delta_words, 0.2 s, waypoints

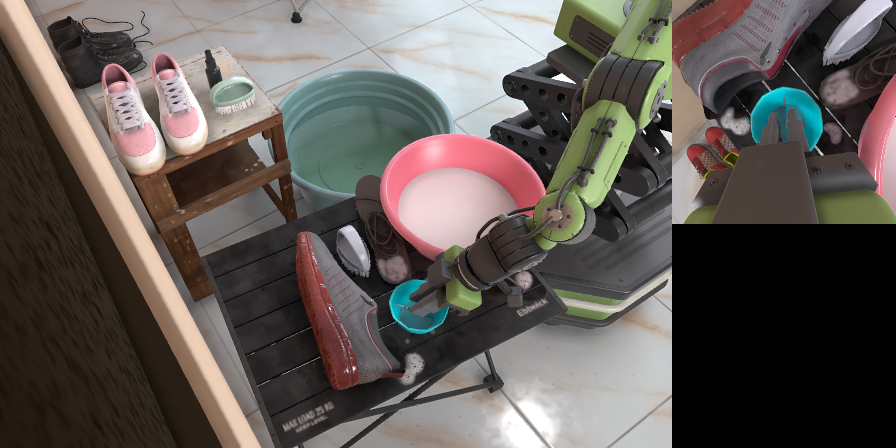R 109 835 457, -55 84 4, 7 -1 100, 14. Camera 1279, -3 80 60, 100 4 0

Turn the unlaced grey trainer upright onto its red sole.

R right 2 up 22 near 2 tipnear 4 cw 3
